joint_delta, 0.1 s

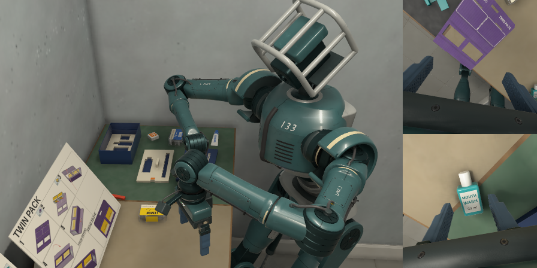R joints 75 56 -99 135 -111 81 57, 293 -188 48, 0 -1 -100, 42 -91 0, 56. L joints 100 41 -84 97 -81 101 -122, 467 178 257, 0 0 -100, 0 -100 0, 110. Torso joints 387. Base. Camera 783 916 1061, -35 -77 -54, -90 43 -2

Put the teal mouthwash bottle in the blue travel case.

R493502496498490495498500 B500500500
